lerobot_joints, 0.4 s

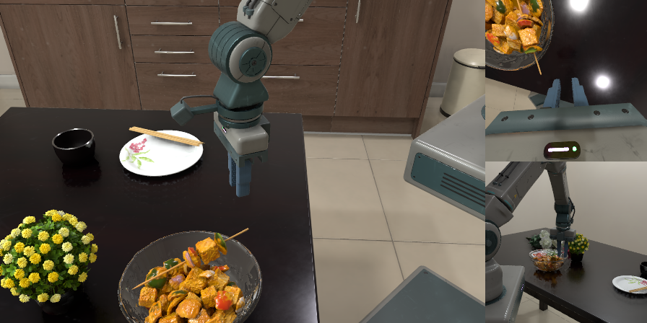R joints -50 43 17 97 -18 42 6, 313 482 134, 1 2 -100, 94 -33 0, 20. Torso joints 537. Camera -135 858 580, 63 -54 -57, -66 -75 -1
{"j1.pos": -49.9, "j2.pos": 42.9, "j3.pos": 17.4, "j4.pos": 97.2, "j5.pos": -18.1, "j6.pos": 41.6, "j7.pos": 5.6, "grip.pos": 18, "t1.pos": 536.7}

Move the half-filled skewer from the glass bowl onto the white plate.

{"j1.pos": -55.4, "j2.pos": 47.0, "j3.pos": 18.0, "j4.pos": 94.7, "j5.pos": -20.5, "j6.pos": 41.6, "j7.pos": 5.4, "grip.pos": 18, "t1.pos": 536.7}
